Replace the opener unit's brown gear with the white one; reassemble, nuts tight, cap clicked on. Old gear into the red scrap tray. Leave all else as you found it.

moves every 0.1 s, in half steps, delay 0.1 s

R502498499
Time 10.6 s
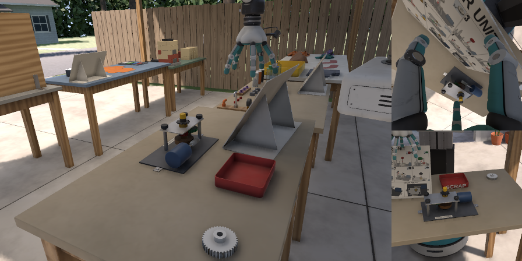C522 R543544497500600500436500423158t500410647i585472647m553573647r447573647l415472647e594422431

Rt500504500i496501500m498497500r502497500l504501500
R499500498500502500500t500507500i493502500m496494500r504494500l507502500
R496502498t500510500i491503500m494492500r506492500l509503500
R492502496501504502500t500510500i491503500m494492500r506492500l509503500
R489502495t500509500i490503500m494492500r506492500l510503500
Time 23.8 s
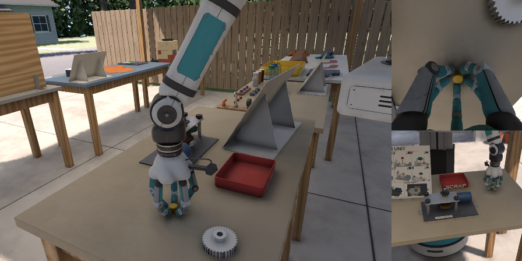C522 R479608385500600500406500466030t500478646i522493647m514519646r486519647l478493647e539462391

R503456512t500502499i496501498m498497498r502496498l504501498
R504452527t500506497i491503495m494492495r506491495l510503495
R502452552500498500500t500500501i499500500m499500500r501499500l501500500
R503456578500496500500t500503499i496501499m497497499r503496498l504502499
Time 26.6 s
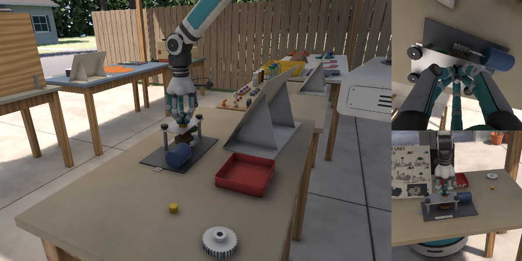C522 R481581475500600500412500453020t500482648i517495648m511515648r489514648l483494647e552456436

Rt500506496i492502495m495493495r505494495l507503495
Rt500511494i485505491m491487491r509488491l514505492
Rt500514492i481506488m488484488r511484489l518506489
Rt500513493i482506489m489484489r511485490
R503494501
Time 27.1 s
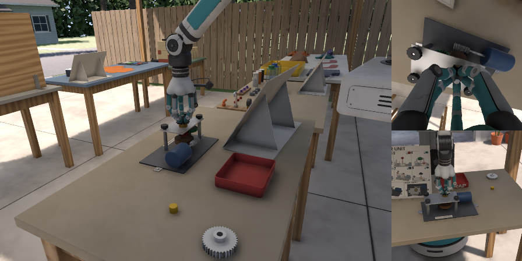C522 R481582475500600500412500453018t500484646i516496646m510514646r490513646l484494646e551456436

R503482501l516506490
R503468501i482505489
R503456501
R502450496
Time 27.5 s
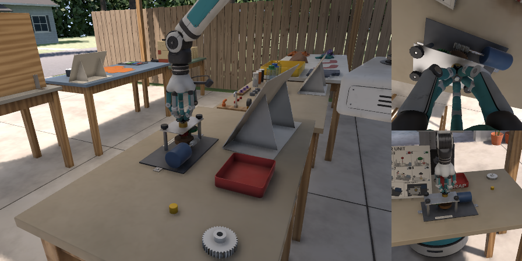C522 R481578475500600500412500453018t500484646i516496646m510514646r490513646l484494646e553453435

R508462480
R516484460500502500500
R522506436
R527518419500504500500
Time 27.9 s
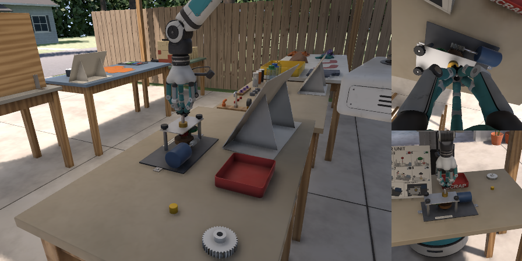C522 R483572469500600500411500454018t500484646i516496646m510514646r490513646l484494646e555447431

R532528408
R532532405500504500500
R531532404498504501500
R533532403497504499500i482504489l516507490
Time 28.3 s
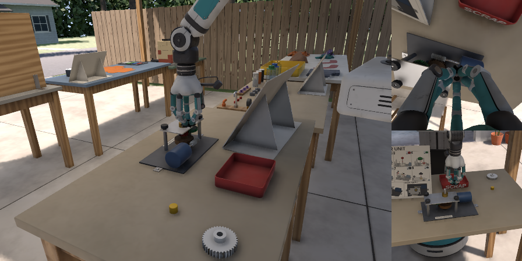C522 R488579450500600501410500456018t500484646i516496646m510514646r490513646l484494646e555443422

R533532403499504498500
R533534403500506500500
R533534403
R533532403498504501500
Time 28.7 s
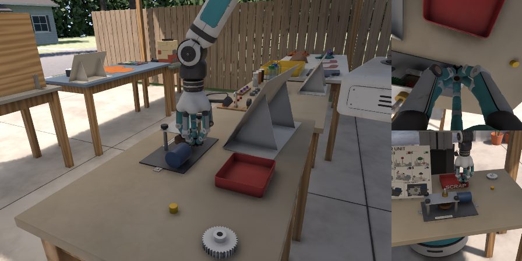C522 R494586429500600501409500460018t500484646i516495646m510514646r490513646l484495646e554442413

R531532404498504501500
R531534404500504500500
R532536405499504498500
R532534408497504499500
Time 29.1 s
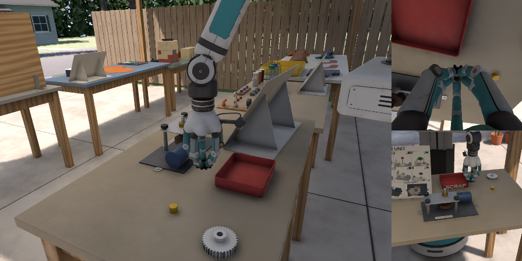C522 R500594408500600501407500462018t500484646i516495646m510514646r490513646l484495646e551443402

R527534419498504501500
R524536433500504500500
R519536450
R513536469498502501500
